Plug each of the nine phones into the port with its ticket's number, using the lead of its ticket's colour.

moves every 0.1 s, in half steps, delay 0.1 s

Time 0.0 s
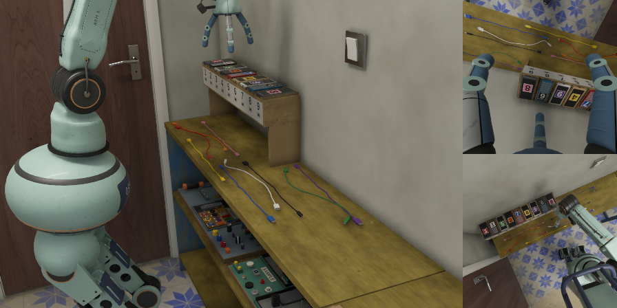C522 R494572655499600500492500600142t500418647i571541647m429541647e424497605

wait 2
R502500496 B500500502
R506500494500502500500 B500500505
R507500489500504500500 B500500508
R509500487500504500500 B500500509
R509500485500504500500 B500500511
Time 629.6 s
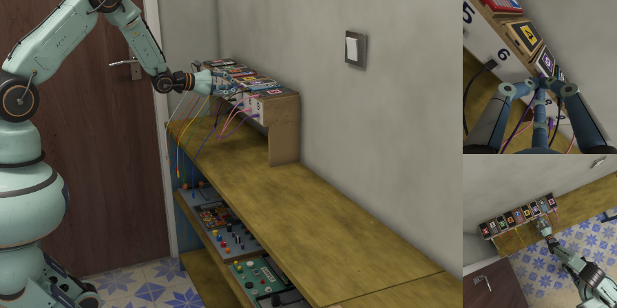C522 R495616688590524536543460419000t500492647i505501646m492504648e407528628

Rt500497498i502503498m500500497
R504500502t500489499i511508500m491505499
R500498500t500488500i512509501m490506500
R496496498t500491501m490506501
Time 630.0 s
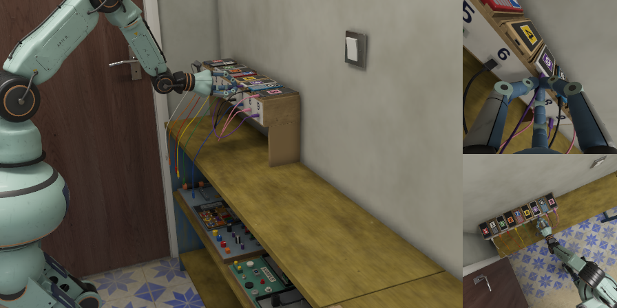C522 R496616688590524536543460419011t500485646i511506645m489507646e407528628

R488486495t500497501i504503501m496503501
R481474489m499501500
R469464484
R461460481
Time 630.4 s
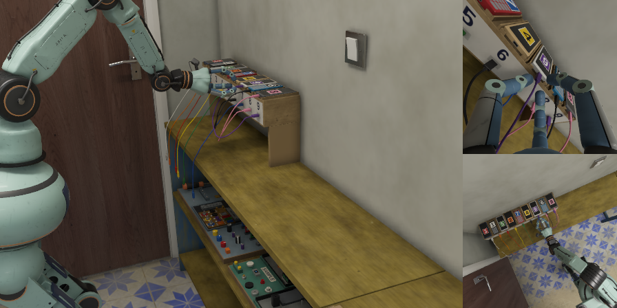C522 R493612686590524536543460419025t500480647i518510647m482511647e404523626

R473472488
R492490497
hold
hold
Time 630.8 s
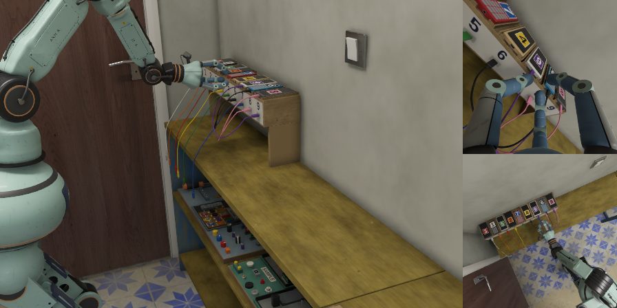C522 R488607684590524536543460419025t500480647i518510647m483510647e401519624

R490500495500498502500
R477500489498496504500
R461500485497492508500
R447502481495488512500
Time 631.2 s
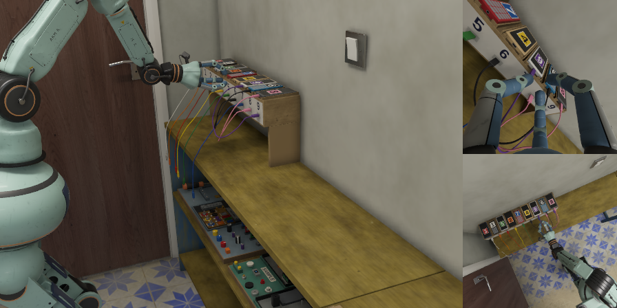C522 R485607683589526538546460421025t500480647i518510647m483510647e399516622

R431504481493484516500
R421512483491480519500
R419520491489478521500
R420528501487476523500
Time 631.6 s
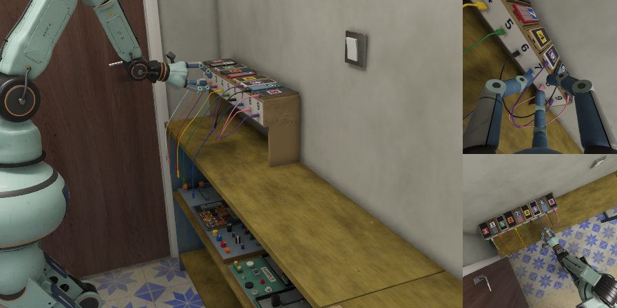C522 R469609679579539547560463429025t500480647i518510647m483510647e392508615

R423536513485474523500
R427542521485472523500
R431546525485474523500
R432546527483474523500
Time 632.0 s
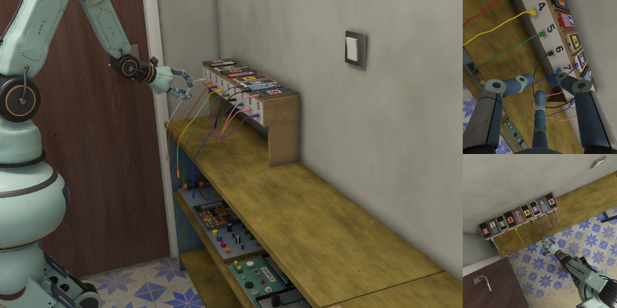C522 R452618683561556556578468446025t500480647i518510647m483510647e389506613

R434544526485472523500
R436544526485472521500
R442546528485474519500
R448546532487474517500
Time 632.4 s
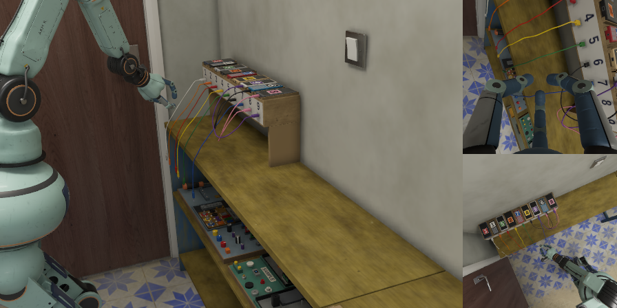C522 R437628689540571558591476466025t500480647i518510647m483510647e389508617

R458548533489476515500
R466550534489476511500
R472552536484478507500
R478550538480482503500
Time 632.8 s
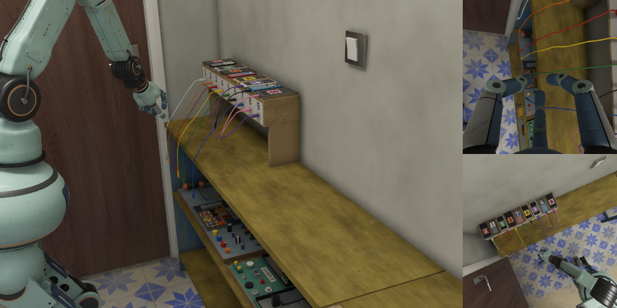C522 R428639696523579557597483485025t500480647i518510647m483510647e392514624

R482548537476486500500
R482544535472488498500
R482542533472490496500
R486538531474492494500
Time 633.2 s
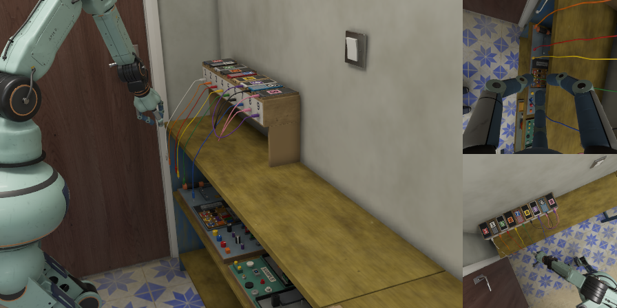C522 R424649703518589543598481499025t500480647i518510647m483510647e392521634

R486540533475492490500
R484544537477488487500
R486548537481486485500
R490550535485484483500
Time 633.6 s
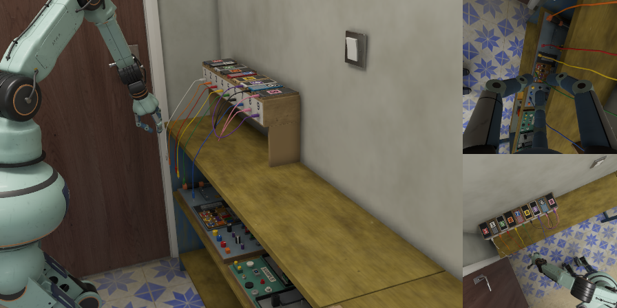C522 R421659710522594528596475511025t500480647i518510647m483510647e390531645

R494552530487484481500
R500552524486484477500
R509552519488488477500
R515552515489492481500
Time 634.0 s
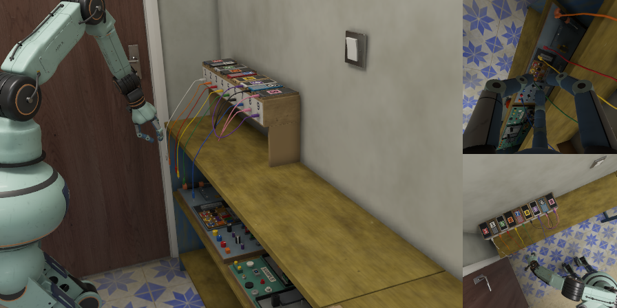C522 R420670716533592521589462525025t500480647i518510647m483510647e387543654

R517556509491496485500
R516558507493498488500
R514556507495498492500
R512548505
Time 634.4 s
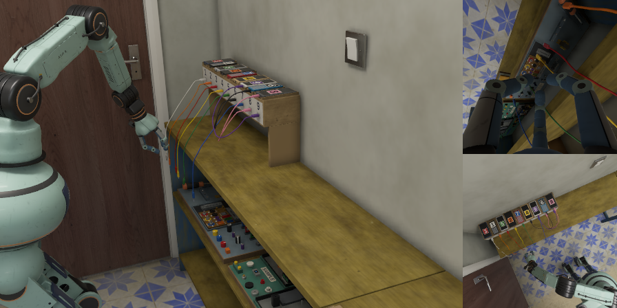C522 R424683718542589516584455531025t500480647i518510647m483510647e387555660

R508536503
R506524502
R504514502
hold
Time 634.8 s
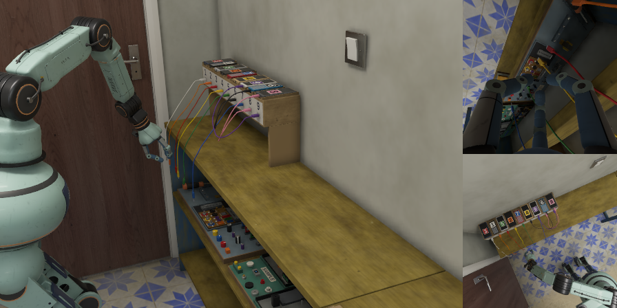C522 R426690718543589516584455531025t500480647i518510647m483510647e388561661

hold
hold
R502506500
R504514504
R510526505
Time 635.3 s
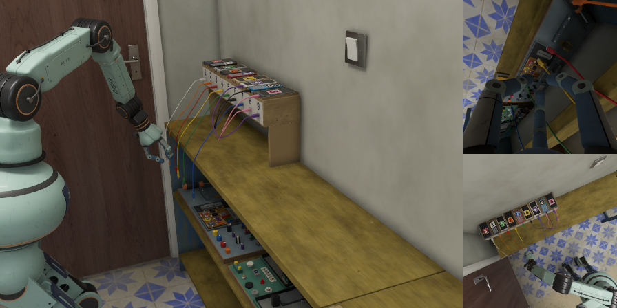C522 R426691718543589516584455531025t500480647i518510647m483510647e388563662

R515534509502500502500
R517540509
R519540511502502500500
R519538511502502500500
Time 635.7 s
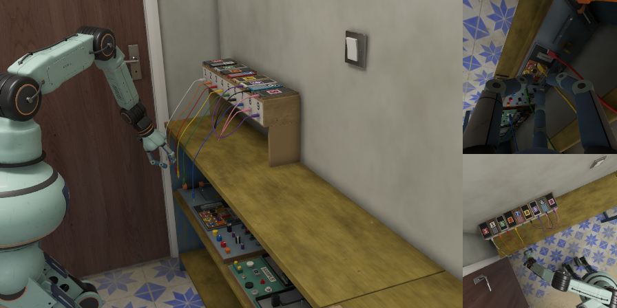C522 R429698720542589516584455531025t500480647i518510647m483510647e390571663

R521530511
R521518509
R521510509
R514506507
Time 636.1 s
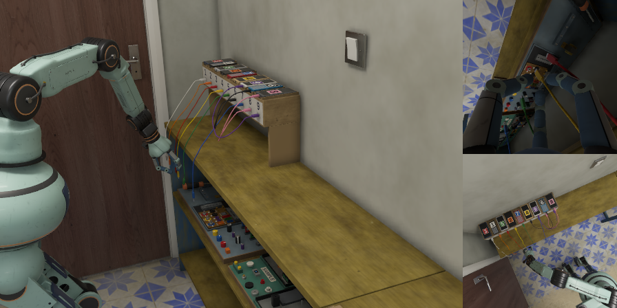C522 R434704722542589516584455530025t500480647i518510647m483510647e392578663

R510504505
hold
R502500500
hold
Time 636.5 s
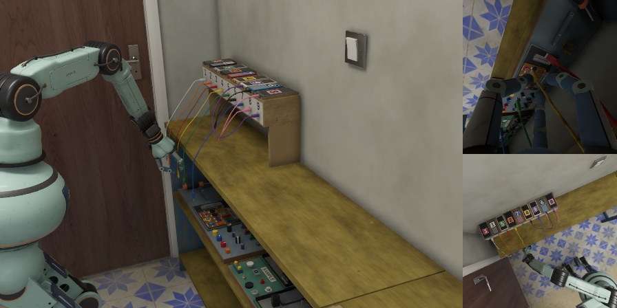C522 R436705723542589517584455530025t500480647i518510647m483510647e393579662

hold
hold
Rt500505500i496497500m504497500
Rt500506500
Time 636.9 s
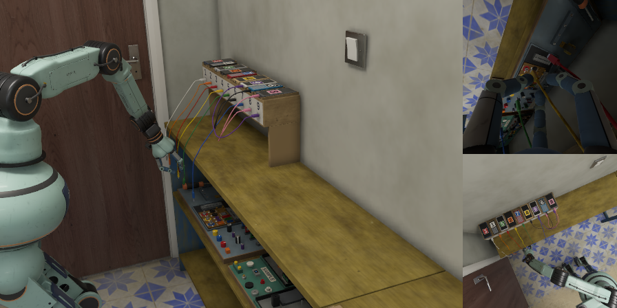C522 R436705723542589517584455530025t500480647i517510647m483510647e393579662

Rt500506500i495497500m504497500
Rt500506500i495497500m504497500
Rt500506500i495497500m504498500
Rt500506500i495497500m505498500
